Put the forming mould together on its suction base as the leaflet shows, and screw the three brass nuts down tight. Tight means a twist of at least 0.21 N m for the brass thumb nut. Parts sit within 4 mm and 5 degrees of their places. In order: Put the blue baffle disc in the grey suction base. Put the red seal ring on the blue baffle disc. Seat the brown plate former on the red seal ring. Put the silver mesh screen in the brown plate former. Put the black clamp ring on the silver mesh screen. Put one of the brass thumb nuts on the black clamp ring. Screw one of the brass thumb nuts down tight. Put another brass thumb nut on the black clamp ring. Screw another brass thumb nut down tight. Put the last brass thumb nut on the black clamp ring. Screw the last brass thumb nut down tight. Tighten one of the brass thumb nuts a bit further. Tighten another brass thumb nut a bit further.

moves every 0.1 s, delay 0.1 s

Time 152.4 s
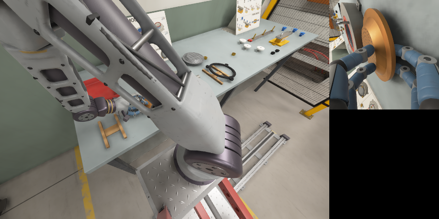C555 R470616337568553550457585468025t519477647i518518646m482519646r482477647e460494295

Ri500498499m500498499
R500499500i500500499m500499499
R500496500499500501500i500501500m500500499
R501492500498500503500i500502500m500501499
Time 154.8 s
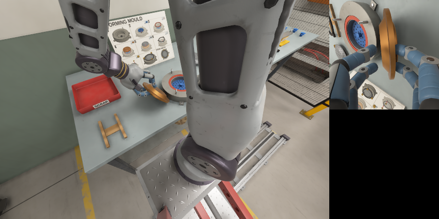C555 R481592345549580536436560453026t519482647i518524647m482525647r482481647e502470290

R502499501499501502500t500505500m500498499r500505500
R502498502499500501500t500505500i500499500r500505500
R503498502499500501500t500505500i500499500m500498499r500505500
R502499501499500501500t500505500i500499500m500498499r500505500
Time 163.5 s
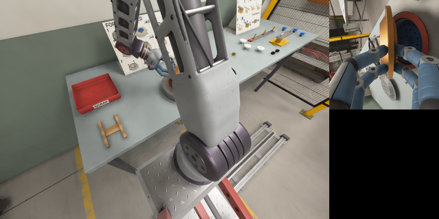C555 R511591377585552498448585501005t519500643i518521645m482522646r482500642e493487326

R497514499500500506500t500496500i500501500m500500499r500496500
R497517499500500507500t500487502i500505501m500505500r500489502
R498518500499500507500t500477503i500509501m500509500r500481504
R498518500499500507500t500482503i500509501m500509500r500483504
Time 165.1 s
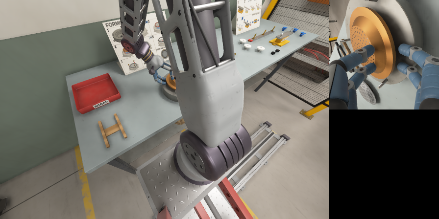C555 R504605377563577499423563501039t519477646i518533647m482533647r482477646e497485325

R497496500500501505500i500501500m500499500
R499498500i500497499m500498500
Ri500496499m500497500
Ri500495499m500496499
Ri500496500m500496500
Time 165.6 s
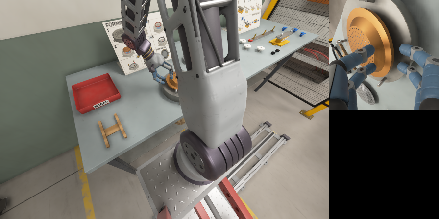C555 R503603377559581498419559501039t519477646i518532646m482532647r482477646e499483323

Ri500496500
R500496500m500497500
R500485500i500497500m500497500
R502476500501499502500i500497500m500497500
R510478500501499506500i500497500m500497500
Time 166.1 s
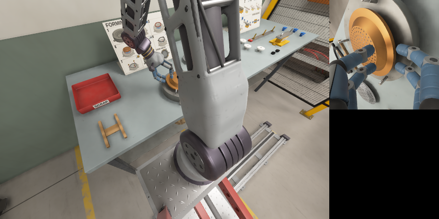C555 R503601377559581498419559502034t519477646i518528646m482527647r482477646e500482321

R517485499500500511500i500497500m500497500
R520492499500501515500i500497500m500497500
R522496499500500517500m500498500
R523498500500500518500
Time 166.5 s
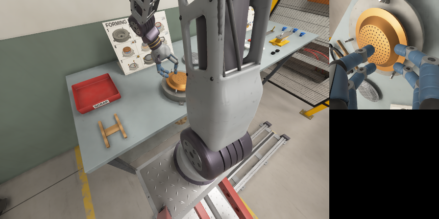C555 R509594377546589499411546502031t519477646i518525646m482524647r482477646e510475313

R522499500501500519500
R522499499501500519500
R522499499500500518500
R521500500500500517500
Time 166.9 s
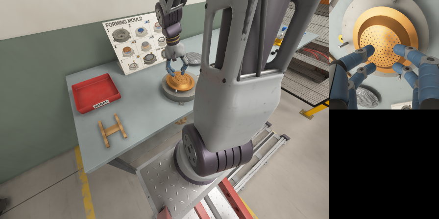C555 R518593377519598499402519502030t519477646i518523646m482523647r482477646e522471306

R517500500501500514500
R510500500501500507500
hold
hold
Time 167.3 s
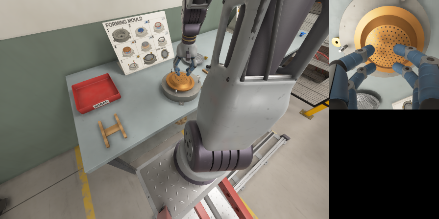C555 R524593377500600500400500502030t519477646i518523646m482523647r482477646e528470304

hold
R486500498500497500500
R470501496500494500500
R457503494500492500500
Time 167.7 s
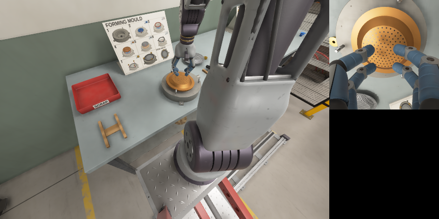C555 R520594376500600500400500499030t519477646i518523646m482523647r482477646e527470304

R452506493500490501500
R458512494500491501500
R469518495500494500500
R483519497500497500500
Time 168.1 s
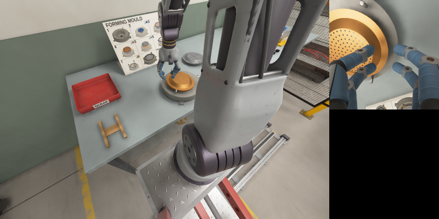C555 R502597374500600500401500486030t519477646i518523646m482523647r482477646e521470305

R494515499
R500511500
R500508500
R500507500
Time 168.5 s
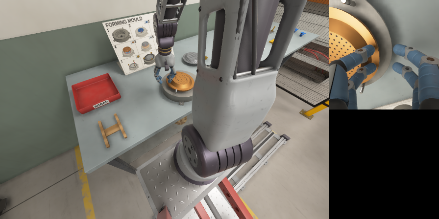C555 R499603373500600500401500485030t519477646i518523646m482523647r482477646e518472310

R500509500
R500511500
R500512500t500500501i500496499m500496499r500501500
R502512501t500503500i500491498m500491498r500506500
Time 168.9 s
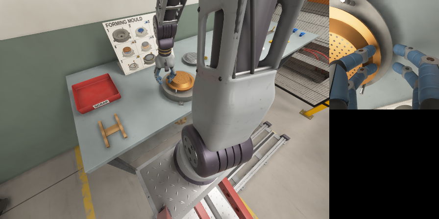C555 R499604373501600501401501485028t519479645i518523646m482523647r482479645e518473310

R504512501t500504500i500490497m500490497r500506499
R505511501i500493498m500493498r500505500
R505510501t500498502i500499500m500499500r500500502
R506510501t500495503i500503501m500503501r500497502
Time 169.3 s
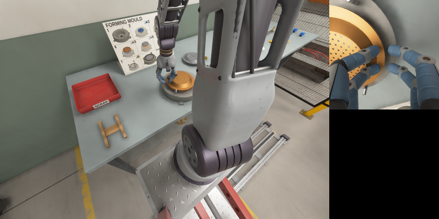C555 R501605374501600500401501485011t519486642i518514644m482514644r482487642e518473311

R506510501t500493504i500505502m500505502r500494504
R507510501t500491504m500505501r500491504
R507510501t500489505i500504501m500504501
Rr500488505
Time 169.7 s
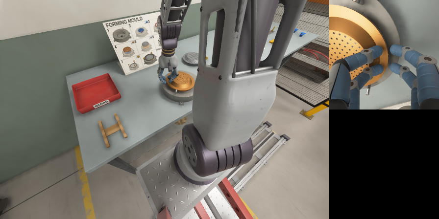C555 R503605374501600500401501485011t519491640i518518646m482518646r482492641e519473311

R503509500m500502500
Ri500502500r500487505
Rm500502500
R503507500t500486506
R503498500
R505486500
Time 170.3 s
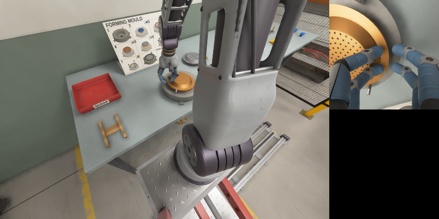C555 R504605374500600500401500485013t519492640i518521646m482521646r482492641e520473311

R514474501r500489504
R523470503
R533479505t500498501i500501501m500501501r500497501
R539492506
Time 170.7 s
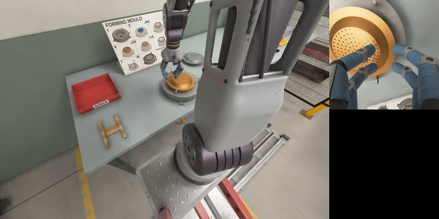C555 R509595375500600500401500485027t519478646i518522646m482522646r482479646e523470304

R534498505
R524500503
R512500502
hold
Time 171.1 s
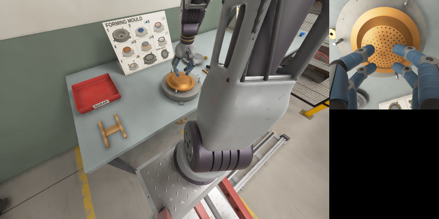C555 R523593377499600500401499485029t519477647i518523647m482523647r482478646e528470304

R500500500
hold
R498500500
R486501498500499500500
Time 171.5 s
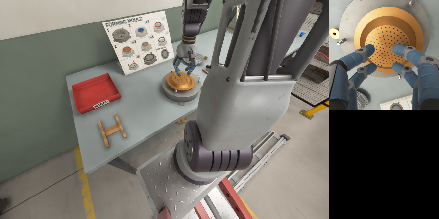C555 R524593377500600500401500485029t519477647i518523647m482523647r482478646e528470304

R472502495
R459504492500498500500
R453506491500497500500
R458513492
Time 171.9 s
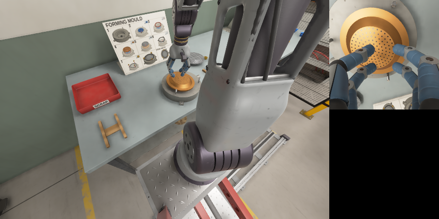C555 R513594375500600500401500483029t519477647i518523647m482523647r482478646e525470303

R469518494500499501500
R484518497
R495515499
R500511500
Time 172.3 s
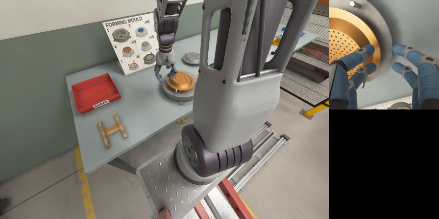C555 R499601372500600500402500481029t519477647i518523647m482523647r482478646e519471307

R500508500
R500507500
R500509500
R500512500t499499501
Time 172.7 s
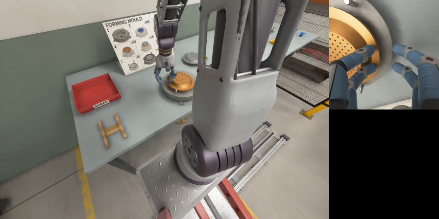C555 R499604372500600500402500481028t519478646i518523647m482523647r482478646e518472309

R500514500t499498501r500498502
R501513499t499497502r500498501
R503512499t499496503
R505512500t499495504r500496502
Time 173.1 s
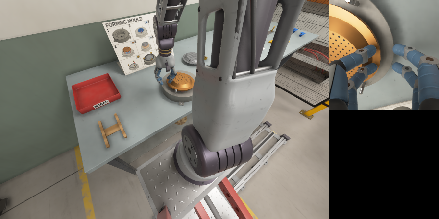C555 R500604373502600500402501481026t519480644i518523647m482523647r482479646e518473310

R507504501t500499501r500499501
R507503501
R507503501
R507503500t500494501r500495502
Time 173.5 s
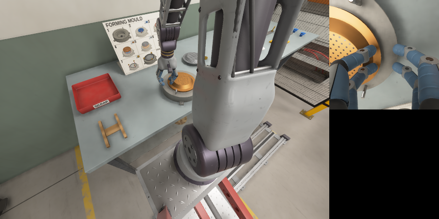C555 R502606373500600500402500481026t518481646i518523647m482523647r482480646e519473312

R507503500t500492502
Rt500490502r500491502
R504503500t500488503r500489503
Rt500486504r500487503
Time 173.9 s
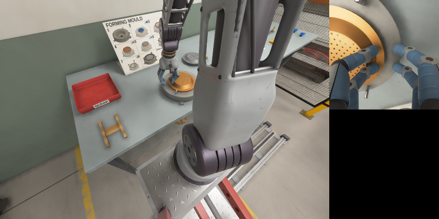C555 R504607373500600500402500481022t518484644i518523647m482523647r482484645e520473311

Rt500485504r500485503
R504501500t501483504r500484503
R504491500t501482505r500483504
R505480500t501481505r500482504
R513472502t500485503r500487502
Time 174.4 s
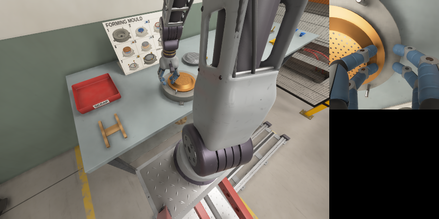C555 R504605373500600500402500481028t519479646i518523647m482523647r482478646e520472310

R523470504t500496501r500501500
R533479506t499508498r500508498
R538491508t499511498r500510498
R533498507t500509498
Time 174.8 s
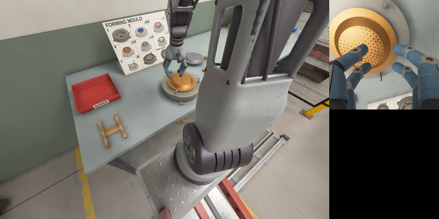C555 R513594375499600500402499481039t519467649i518523647m482523647r482470648e525470303

R523500504t500505499r500504499
R512500502
hold
hold
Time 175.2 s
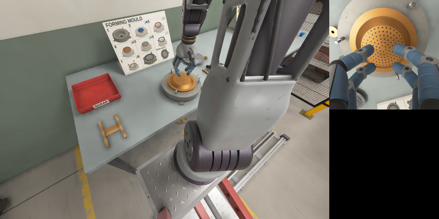C555 R524593377499600500402499481030t518477647i518523647m482523647r482476647e528470304

hold
R504501507500493500500
R509502513500486500500
R510502516500483500500
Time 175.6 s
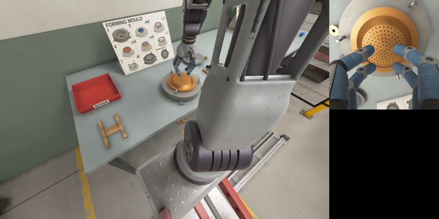C555 R524593378499600500403499477029t518477647i518523647m482523647r482477646e528470305

R510502516500483499500
R510503516500483499500
R510502516500483500500
R510502516500483500500
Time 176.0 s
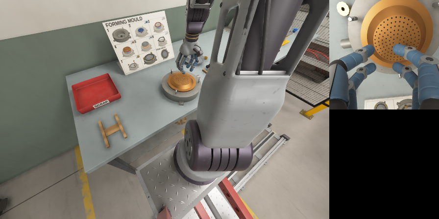C555 R529595385500600500412500453029t518477647i518523647m482523647r482477646e529472311

R511503516500483500500
R510504516501483500500
R510505515501483500500
R509508514500483500500
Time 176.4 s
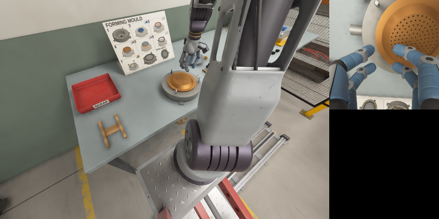C555 R533596392499600500427499432029t518477647i518523647m482523647r482477646e531475317

R508511512500484500500
R504516507500488500500
R501519503501493500500
R500518501501497499500
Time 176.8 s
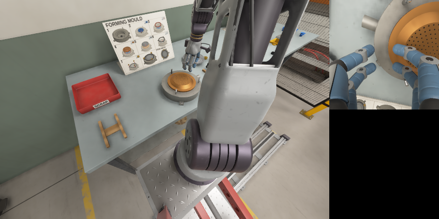C555 R536601397499600499445499417029t518477647i518523647m482523647r482477646e533478323

R500514499
R500509499500500500500
R500504500
hold
